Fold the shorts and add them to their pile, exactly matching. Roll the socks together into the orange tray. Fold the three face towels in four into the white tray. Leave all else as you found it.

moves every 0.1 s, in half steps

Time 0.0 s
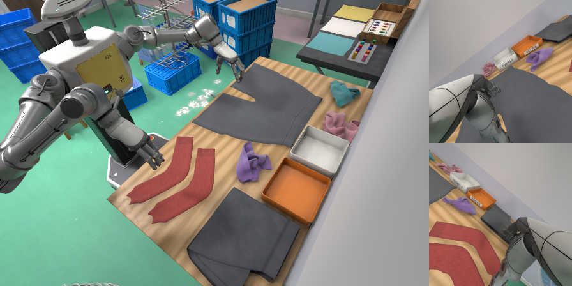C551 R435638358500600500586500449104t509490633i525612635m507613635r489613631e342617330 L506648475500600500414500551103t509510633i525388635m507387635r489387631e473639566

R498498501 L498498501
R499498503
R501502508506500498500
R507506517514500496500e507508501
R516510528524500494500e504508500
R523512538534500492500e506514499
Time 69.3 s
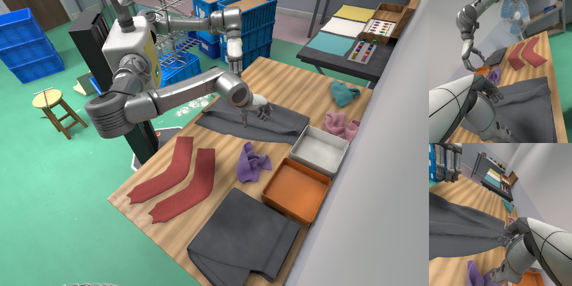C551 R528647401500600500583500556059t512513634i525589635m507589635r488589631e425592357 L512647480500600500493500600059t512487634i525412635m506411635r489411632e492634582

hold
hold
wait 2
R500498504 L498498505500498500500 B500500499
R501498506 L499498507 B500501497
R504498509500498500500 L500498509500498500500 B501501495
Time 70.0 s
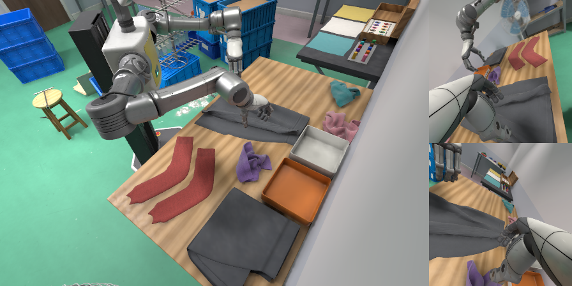C551 R529647401500600500583500556059t512513634i525589635m507589635r488589631e426593357 L512647481500600500492500600059t512487634i525412635m506411635r489411632e493634582

R506496513500496500500 L498498510499498498500 B501501493
R509496516 L499498513499496498500 B501501492
R509498516500496500500 L497498514500496500500 B501502491
R509498520499496498500 L496498517500496500500 B502503489
R512498523499494498500 L498498520500496500500 B502503487
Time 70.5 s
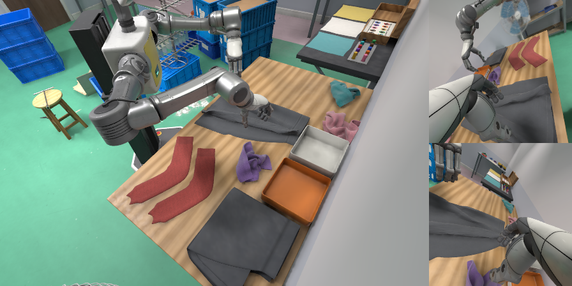C551 R529647401500600500582500557059t512513634i525589635m507589635r488589631e426598356 L512647480500600500492500600059t512487634i525412635m506411635r489411632e495634583

R516498526500494500500 L501498523500494500500 B502503486
R516498528500494500500 L501498523500494500500 B502503485
R517498530500494500500 L500498524500494500500 B502503483
R520498531500492500500 L499498527500492500500 B502503481
R521498533500492500500 L499498529500492500500 B503504481
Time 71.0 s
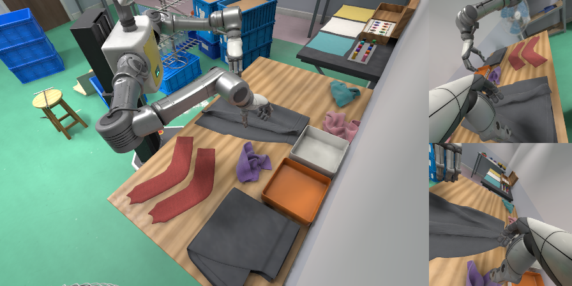C551 R529647401500600500582500557059t512513634i525589635m507589635r488589631e427607355 L512647481500600500492500600059t512487634i525412635m506411635r489411632e499635583

R522498536499492498500 L499498529500492500500 B503504480
R523496538499492498500e545524509 L501498532500490500500 B503504479
R525496537500492500500 L499498533500490500500 B503505477
R525496537500490500500 L497498534500492500500 B503505477
R527498543500490500500 L500498535500492500500 B503505476
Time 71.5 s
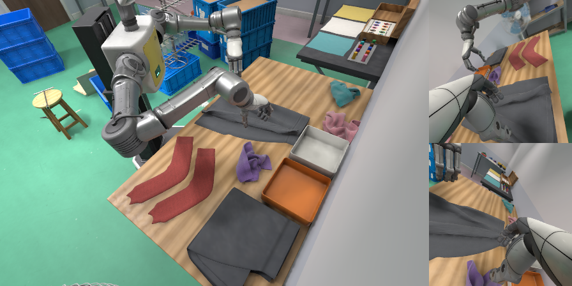C551 R529647401500600500582500557059t512513634i525589635m507589635r488589631e428613356 L512647481500600500492500600059t512487634i525412635m506411635r489411632e505636584

R527498543500490500500 L501500537500490500500 B504505476
R527498543500490500500 L500498535500490500500 B504505475
R528498545499490498500 L501498537500490500500 B504505475
R528498545499490498500 L501498537500490500500 B503505474
R527498543502490499500 L499498538500490500500 B503505474
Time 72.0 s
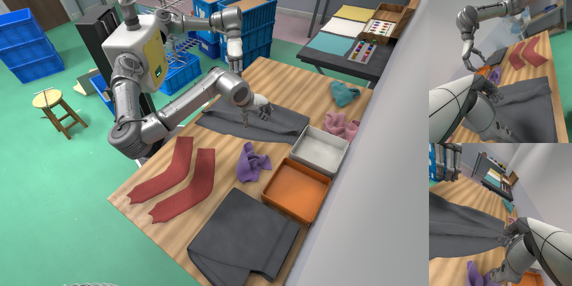C551 R529647401500600500582501557059t512513634i525589635m507589635r488589631e429619358 L512647481500600500492500600059t512487634i525412635m506411635r489411632e512637584

R528496545502490499500 L499498538500490500500 B503505474
R528498545500490500500 L501498537501490502500 B504505474
R528498545499490498500 L501500539501490502500 B504505474
R530498544499490498500 L501500537500490500500 B504505475
R527498543500490500500 L500498535500490500500 B503505476
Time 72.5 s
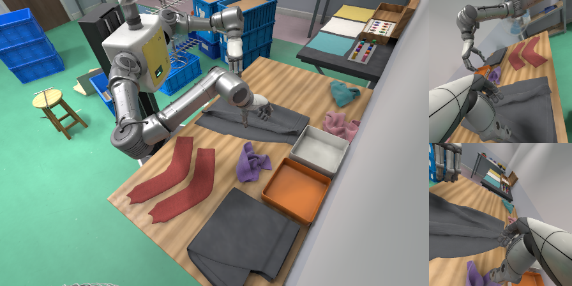C551 R529647401500600500582500557059t512513634i525589635m507589635r488589631e429622361 L512647481500600500492500600059t512487634i525412635m506411635r489411632e519638583

R527496543500490500500 L500498535500490500500 B503505476
R525498542500490500500 L500498535502490499500 B503505476
R526498539499490498500 L500498535502490499500 B504505477
R525498537500492500500 L501498532500492500500 B503504478
R525498537500492500500 L501498532500492500500 B503504478
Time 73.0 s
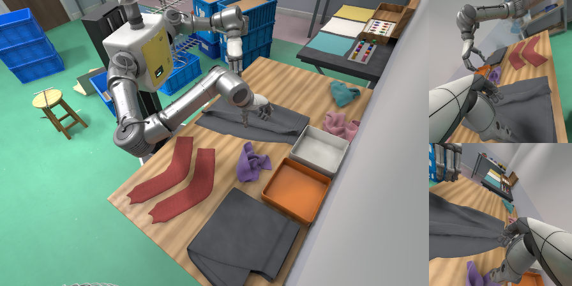C551 R529647401500600500582500557059t512513634i525589635m507589635r488589631e429624364 L512647481500600500492500600059t512487634i525412635m506411635r489411632e526637583

R522498536499492498500 L500498530500492500500 B503504479
R519496533499492498500 L499498529500492500500 B503504481
R520496531500494500500 L500500526500494500500 B502504483
R519498529500494500500 L500498524500494500500 B502504483
R516498528500494500500 L499498522500494500500 B502503484
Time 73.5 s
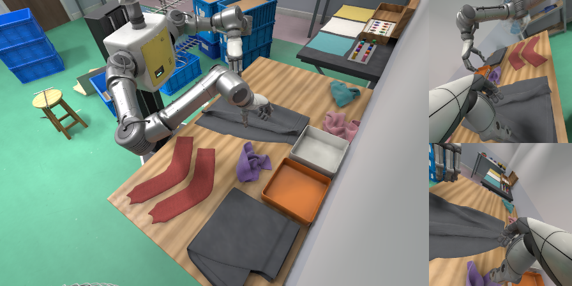C551 R529647401500600500582500557059t512513634i525589635m507589635r488589631e429625366 L512647481500600500492500600059t512487634i525412635m506411635r489411632e531637582

R515498524500494500500 L500498520500494500500 B502502486
R513498520500494500500 L501500517500494500500 B502502488
R511498519 L500498515 B502502489
R510498518499496498500 L500498515500496500500 B501502490
R508498514 L499498513e496508506 B501502492
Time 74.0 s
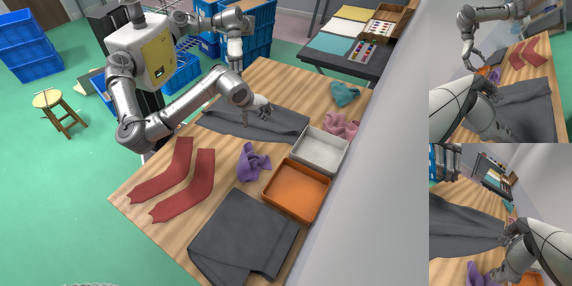C551 R529647401500600500582500557059t512513634i525589635m507589635r488589631e429625367 L512647481500600500492500600059t512487634i525412635m506411635r489411632e534637581

R505498511 L498498510500498500500 B501502494
R504498509500498500500 L499500507 B501501496
L500500504 B500500497
hold
R496496502
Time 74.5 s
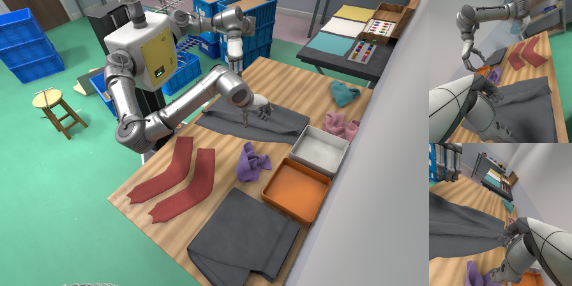C551 R529647401500600500582500557059t512513634i525589635m507589635r488589631e428625368 L512647481500600500493500600059t512487634i525412635m506411635r489411632e535638580

hold
hold
hold
hold
R501504513498498501500 L507506501500494500500
R504510524498494501500 L516512502500486500500
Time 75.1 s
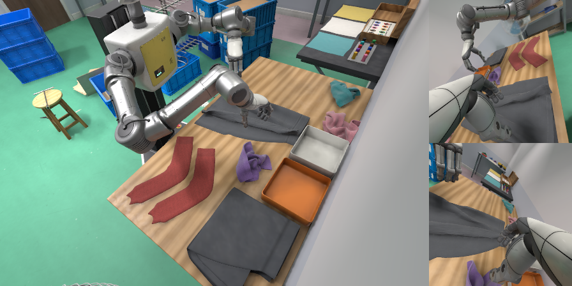C551 R529647402500600499582500557059t512513634i525589635m507589635r488589631e429625368 L512648480500600500491500600059t512487634i525412635m506411635r489411632e535638580

R506514534499492503500 L525518502500480500500
R509516540497492503500 L529522501499476498500
R511520545497490503500 L533526501499472498500
R511522550497490503500 L535528500497470499500
R511524552497488503500 L539530500497468499500
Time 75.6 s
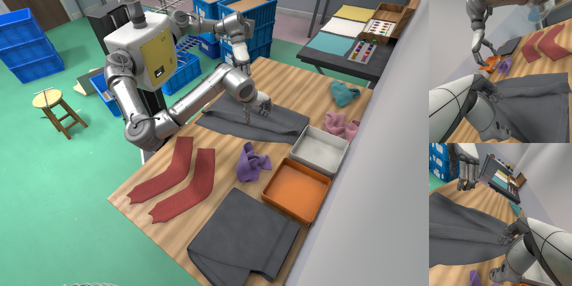C551 R531652411497600498578504563059t512513634i525589635m507589635r488589631e435628371 L520653480500600500472500596059t512487634i525412635m506411635r489411632e533642582

R513526555497488503500 L539532500499466498500
R513528555495488504500 L541534500500466500500
R510528554495488504500 L538536497500466500500
R510528552497488503500 L538536497499468498500
R509530551497488503500 L533536495499470498500
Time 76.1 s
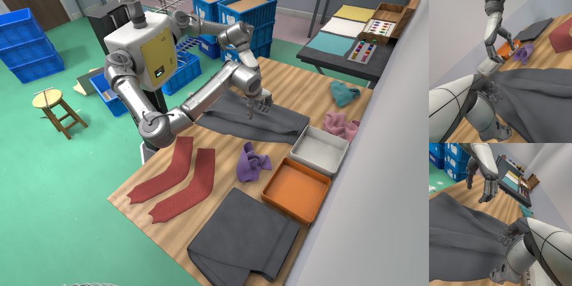C551 R535659424494600493570509571059t512513634i525589635m507589635r488589631e444631377 L530662480500600499445501583059t512487634i525411635m506411635r489411632e532649581

R506530545497490503500 L530534494499474498500
R505530541497492503500 L525534493499476498500
R504534540496492502500 L522536490499478498500
R503536538496492502500 L519538489499480498500
R501540537496492502500 L518540490499482498500
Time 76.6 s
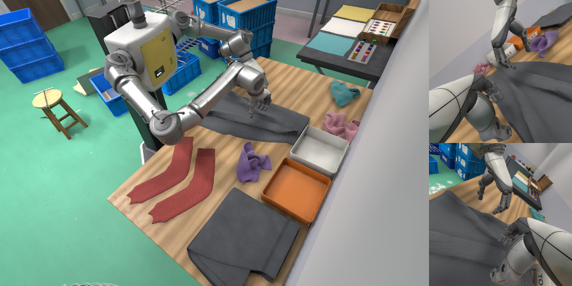C551 R537669436491599489563514576059t512513634i525589635m507589635r488589631e451635383 L539673478501600499426502568059t512487634i525411635m506411635r489411632e530656578

R500542535496492502500 L518540490499482498500
R498544536497492503500 L516540491501484497500
R499542529497494503500 L514538492499486498500
R499538522498496501500 L510536493500488500500
R497532514 L505532496500492500500
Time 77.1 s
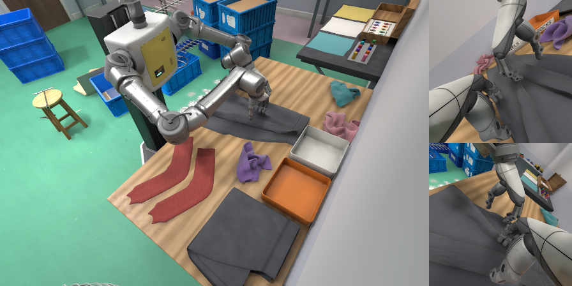C551 R537680444490598486558517579059t512513634i525589635m507589635r488589631e454640387 L543684476502600499418502557059t512487634i525411635m506411635r489411632e527663575

R497526508500498500500 L501526497
R497522503 L498522501
R498520501 L498520501
R499518498 L498518501
R499514498 L498514501
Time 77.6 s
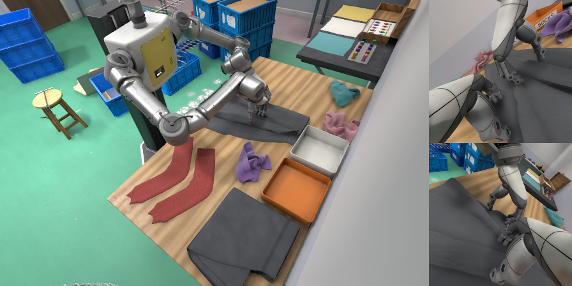C551 R537687445489598486557518580059t512513634i525589635m507589635r488589631e454644388 L544690475502600499417502555059t512487634i525411635m506411635r488411632e525666575

R498510501 L497510499
L497506499
R498500501
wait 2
Lr501500499
hold
R498500496
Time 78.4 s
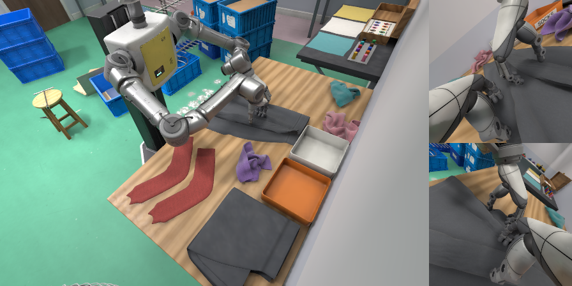C551 R537688445490598486557517580059t512513634i525589635m507589635r488589631e454645389 L544691475502600499417502555059t512487634i525411635m506411635r489411631e525667575

Lt500499500
hold
Lr500500501
hold
Li500500501
Lr499500500
Lm500500501
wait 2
Li500499499
Lt500499499
R497498497
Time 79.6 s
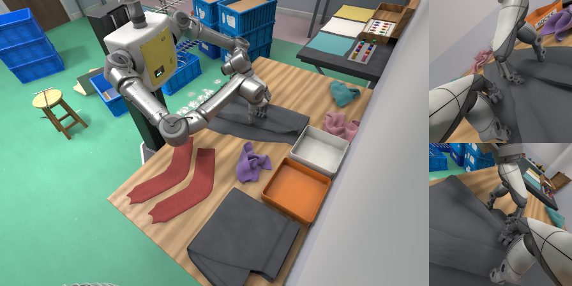C551 R537688445490598486557517580060t512513634i525589635m507589635r488589631e454645388 L544691475502600499417502555059t512487634i525411635m506412636r488411631e525667575

R492498492
R489498485e491492489 Lt500499500
R484498479 Lm500499500
R483498475 Lt500499501
R479500472
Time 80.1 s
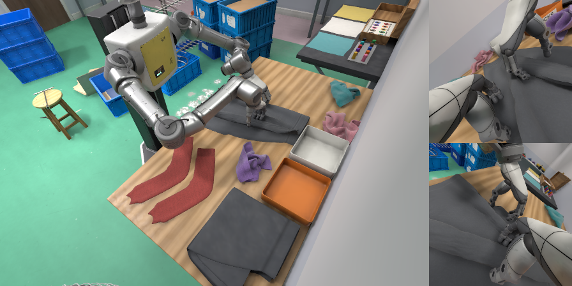C551 R534688440490598486557517580060t512513634i525589635m507589635r488589631e450644385 L544691475502600499417503555059t512487633i525411635m506411635r488411631e525667575

R479498467 L498502501
R477498466
R477500466
R477500466
R478498468 Lm501500500
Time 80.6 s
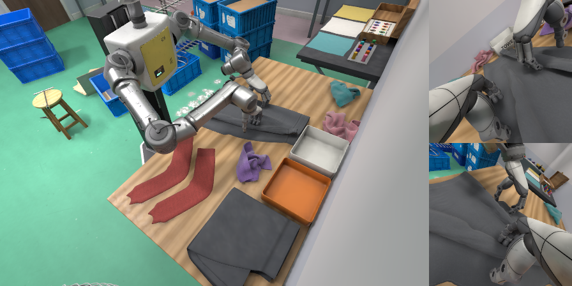C551 R528688431490599486558517580060t512513634i525589635m507589635r488589631e443643380 L544691475502600499417502555059t512487634i525411635m506411635r488411631e525667575

R478498468 Li500500501
R482498473
hold
R497500497 Lt500501500
Lt500501500
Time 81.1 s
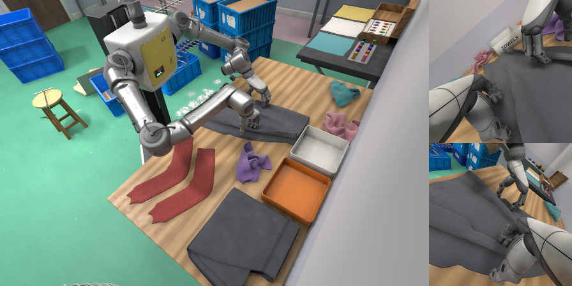C551 R526688427490598486557517580060t512513634i525589635m507589635r488589631e439643377 L544691475502600499417502555059t512487634i525412636m507411635r488411631e525667575

hold
Lm499500500
R498498501 Li500499499
R492498491
R485498480 Li501499499r501500500
R481498471
R478498468
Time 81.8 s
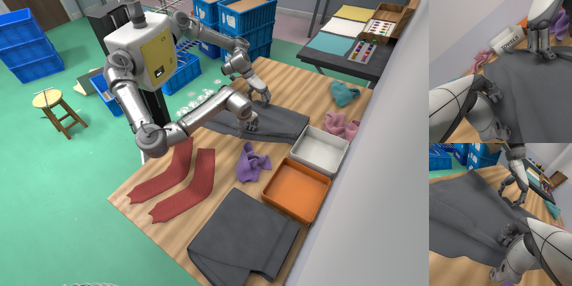C551 R523688423490598486557517580060t512513634i525589635m507589635r488589631e436643375 L544691475502600499417502556059t512487634i525411635m506411635r489411631e525667575

R478500468 Lm500499501
R479498467 Li500499501
R480498469
R478498470
R479500472 Li499500500m500499500
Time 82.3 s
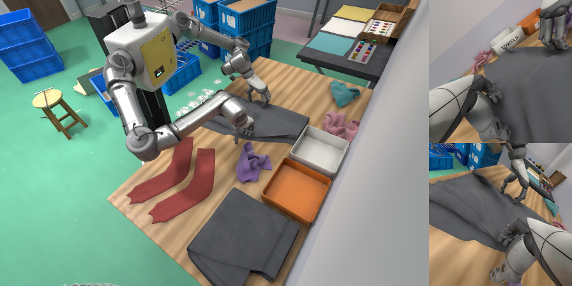C551 R518688414490599486557517580060t512513634i525589635m507589635r488589631e429642371 L544691475502600499417502556059t512487634i525411636m506411636r489411631e525667575

R481500471
R482498473
R481498476
R482498477
R485498480 Li500501500
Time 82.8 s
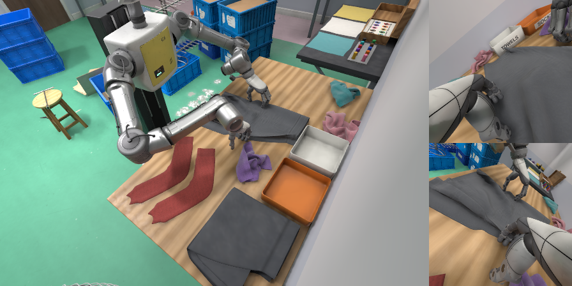C551 R513688407490599486557517580060t512513634i525589635m507589635r488589631e423641368 L544691475502600499417502556059t512487634i525411636m506411635r489411631e525667575

R486490482501504497500 Lr499500500
R485480485503510497500
R483466486505520496500
R479454487507526495500
R480444489508530492500 Lr501500500
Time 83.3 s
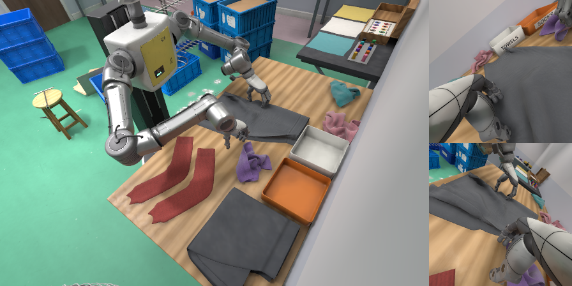C551 R509681403492599491569512571060t512513634i525589635m507589635r488589631e415638365 L544691475502600499417502556059t512487634i525411636m506411635r488411631e525667575

R481442491508532492500
R485450491506528493500 Lt500499500
R489460494505522496500
R493476499503514497500
hold
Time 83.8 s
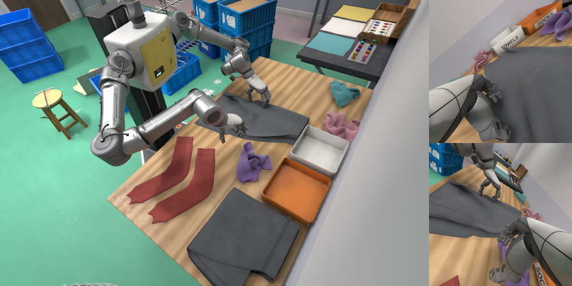C551 R506671402496600497583505556060t512513634i525589635m507589635r488589631e407634362 L544691475502600499417502556059t512487634i525411636m506411635r489411631e525667575

R498498501
hold
Lt500500499
Lt500500499
Lt500501500
Lt500500501
Lr499500500
hold
R499498503
R496500515500496500500
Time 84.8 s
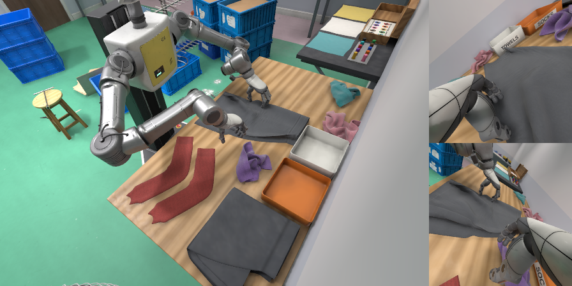C551 R506671402496600497582505556060t512513634i525589635m507589635r488589631e406634362 L544691475502600499417502556059t512487634i525411636m506411635r488411631e525667575

R491500530498490501500 Lr501500500
R487502545498486501500e512498502 Li500501500
R484500553499484503500
R480502561497482503500
R480502565497480503500
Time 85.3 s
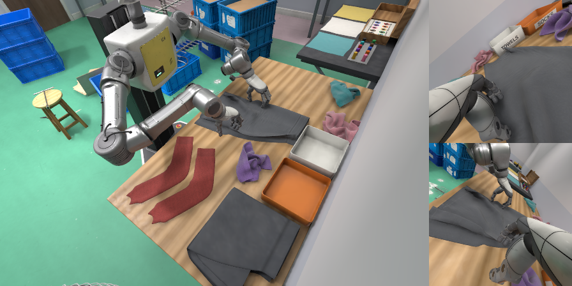C551 R502672414495600494574508567060t512513634i525589635m507589635r488589631e409634362 L544691475502600499417502556059t512487634i525411636m506411635r489411631e525667575

R480502570498478501500 Lm501499501
R479502572499476503500
R476504571497476503500
R476504571497478503500 Li500501499m500499500
R477504567497480503500
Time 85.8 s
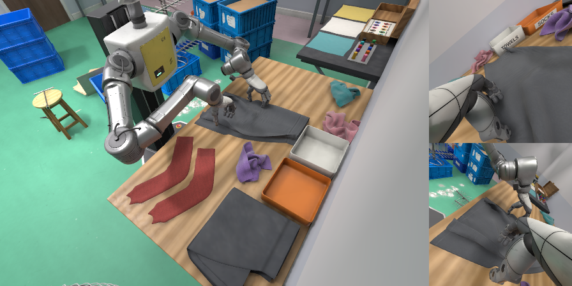C551 R497673432494599490559511580060t512513634i525589635m507589635r488589631e416635365 L544691475502600499417502555059t512487634i525412635m507411635r489411631e525667575

R476506560497480503500
R475508552499482503500
R476508545499484503500
R476514536500486504500 Li500500501
R478522534498486505500
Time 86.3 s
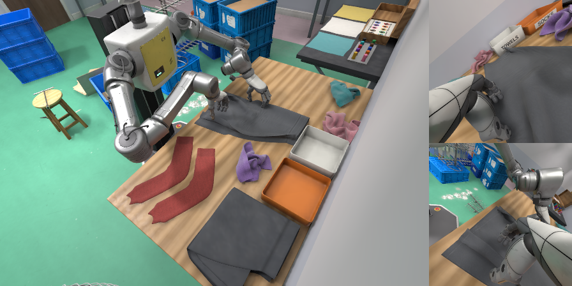C551 R491676443493599487546514588060t512513634i525589635m507589635r488589631e423638367 L544691475502600499417502555059t512487634i525412635m507411635r489411631e525667575

R476532530498488505500
R476538530500488504500 Lt500500499
R479542527500490504500 Lm499499500
R481540521500492504500
R484532518500494504500
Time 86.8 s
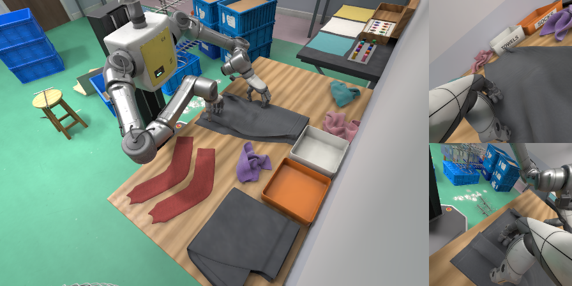C551 R485686450490598486537517591060t512513634i525589635m507589635r488589631e425644370 L544691475502600499417502555059t512487633i525412635m506411635r489411631e525667575

R488522512502496504500
R490512502501498502500 Lt500500501
R490504491
R486498482 Li500499500m500499501
R483498475
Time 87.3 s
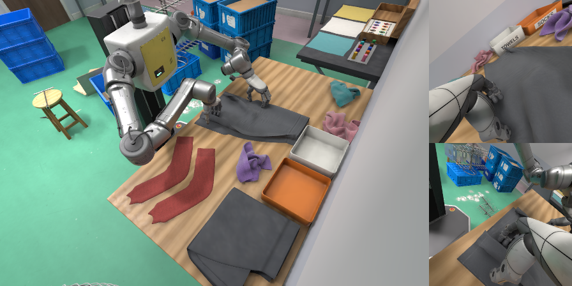C551 R482688448489598486535517592060t512513634i525589635m507589635r488589631e423645369 L544691475502600499417502556059t512487634i525412635m506411635r489411631e525667575

R478498468
R476498465
R476500465
R477500466
R479498467
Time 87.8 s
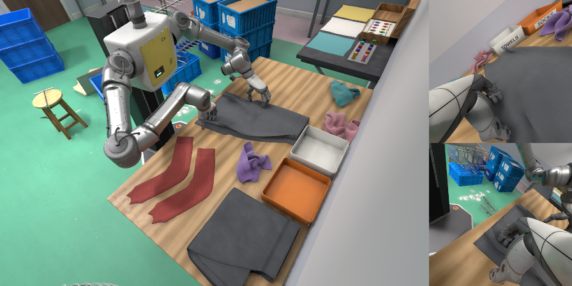C551 R477688440489598486535517592060t512513634i525589635m507589635r488589631e412642365 L544691475502600499417502556059t512487634i525412635m506411636r489411631e525667575

R478498468 Lm500499500
R477498466 Li501499500
R476500465
R476500465
R479498467 Lt500501500
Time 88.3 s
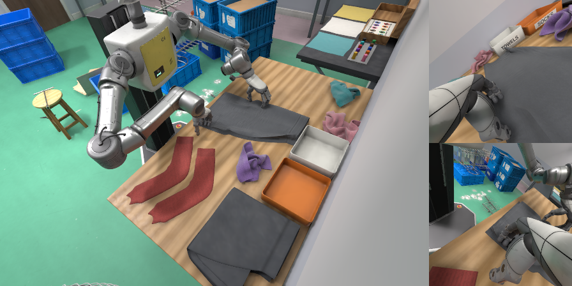C551 R471688430489598486535517592060t512513634i525589635m507589635r488589631e401638362 L544691475502600499417502556059t512487634i525411635m506411635r489411631e525667575

R485498476
R491498484
R506488484 Li500499500
R523474482
R542460475 Li499500500
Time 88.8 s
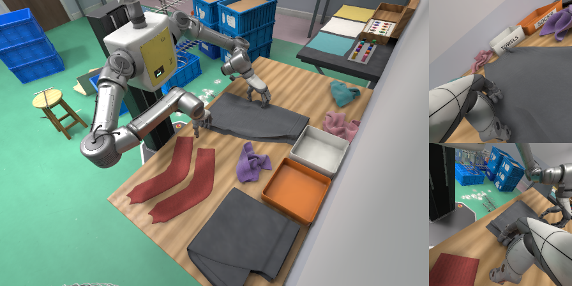C551 R471686425489598486535517592060t512513634i525589635m507589635r488589631e398634361 L544691475502600499417502556059t512487634i525411635m506411635r489411631e525667575

R550450470
R548452470
R540460476 Lm501499500
R525476487
hold
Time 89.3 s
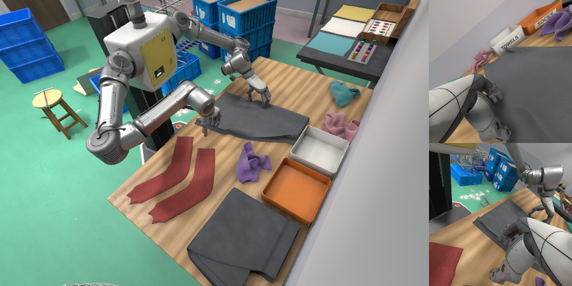C551 R482676419489598486535517592060t512513634i525589635m507589635r488589631e405630361 L544691475502600499417502556059t512487634i525411635m507411635r489411631e525667575

hold
hold
R498498501 Lm500499501
R501498502
R516498502499502498500
R534496503 Lm499499500
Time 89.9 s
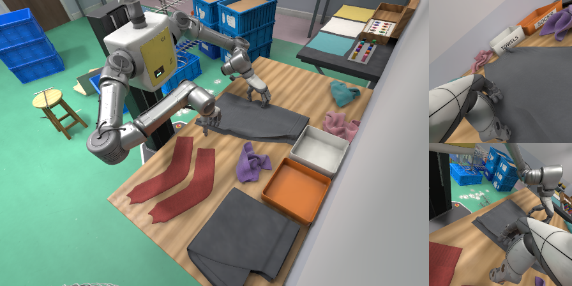C551 R484676419489598486536517592060t512513634i525589635m507589635r488589631e406630362 L543691475502600499417502556059t512487634i525411635m507411636r489411631e525667575

R549494503498504496500
R561492504496506495500
R569492503496506495500
R574492505498506494500
R583492506497508493500
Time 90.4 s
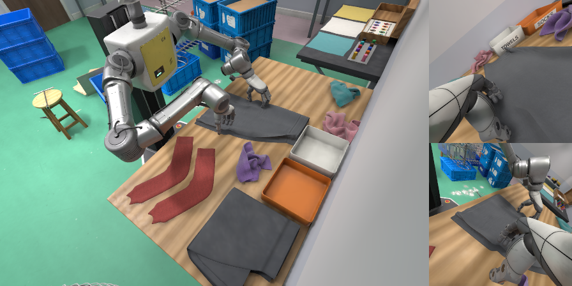C551 R500674419491598484540518590060t512513634i525589635m507589635r488589631e419632365 L544691475502600499417502556059t512487634i525411635m506411635r489411631e525667575

R587490506496510491500 Li501499500
R591490504496510491500
R593488503494508492500
R596488504494508492500
R597490504496508491500e572492541
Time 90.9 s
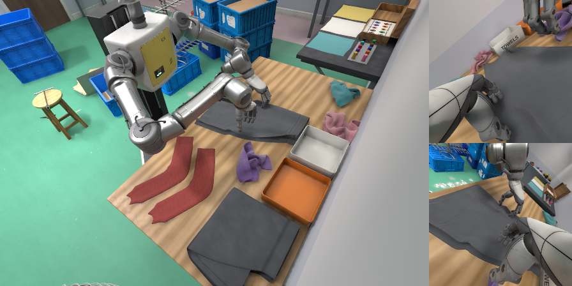C551 R524672420496598481548518586060t512513634i525589635m507589635r488589631e437633373 L544691475502600499417502556059t512487634i525411635m506411635r489411631e525667575

R595492503496508491500e568490542
R592490502496508491500
R590492501497508493500
R586490498497506493500 Lm500500501
R579492496497506493500 Li499500500
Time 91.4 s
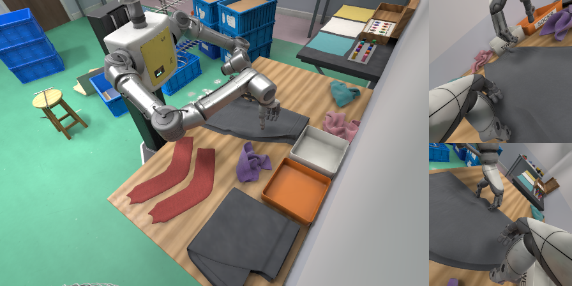C551 R548670420499598480555518582060t512513634i525589635m507589635r488589631e454630385 L544691475502600499417502556059t512487634i525411635m506411635r489411631e525667575

R571494493 Lt500500499
R561496491496502495500 Lt500500499m500499500
R552498490497502497500 Lt500499500
R547506488 Lt500500501
R542520486
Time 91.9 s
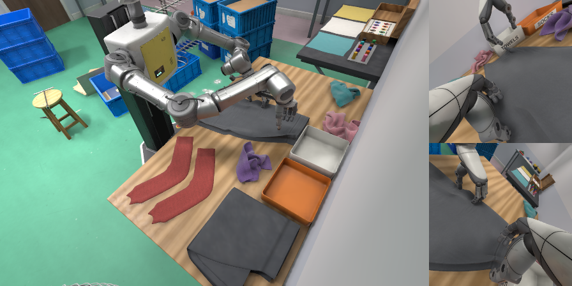C551 R564670417500598478557518580060t512513634i525589635m507589635r488589631e466627397 L544691475502600499417503556059t512487634i524411635m506411635r489411631e525667575

R538536486
R534546488
R526550491
R518546492 Li501500500
R510540493
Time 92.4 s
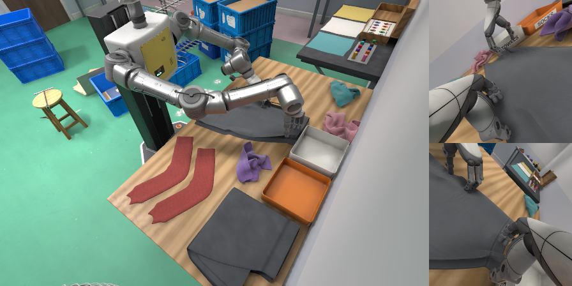C551 R572681415500598478557518580060t512513634i525589635m507589635r488589631e473629409 L544691475502600499417502556059t512487634i525411635m506411635r489411631e525667575

R505534496
R502526499
R497518499
R491510493 Li500501500
R485502485
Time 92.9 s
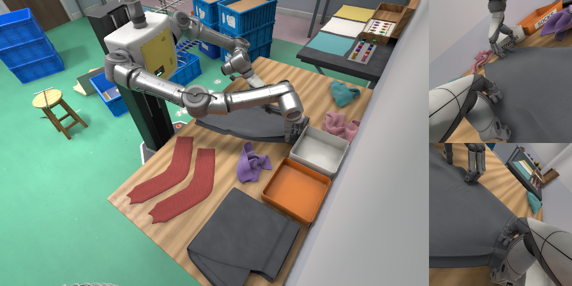C551 R574688414501597478557518580060t512513634i525589635m507589635r488589631e475632412 L544691475502600499417502555059t512487634i525411635m507411635r489411631e525667575

R476500475
R471500469
R469498463e479504466
R472500464e478500470 Li499500500
R473498468i499498501e483498475 Lm500501500
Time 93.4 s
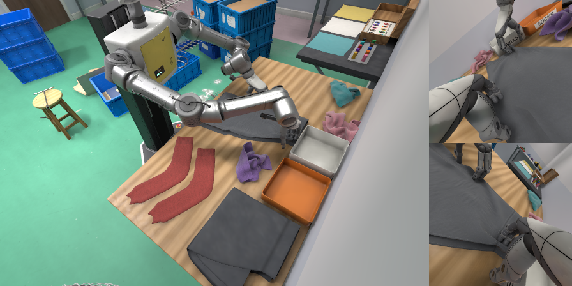C551 R568688406501597478557518580060t512513634i525590635m507589635r488589631e468633402 L544691475502600499417502556059t512487634i525411635m507411635r489411631e525667575

R474498470 Lm500501500
R475500467i499496500 Li500501500
R476502469
R479500476i500497499 Lt500500499
R481496480500502500500i500496500
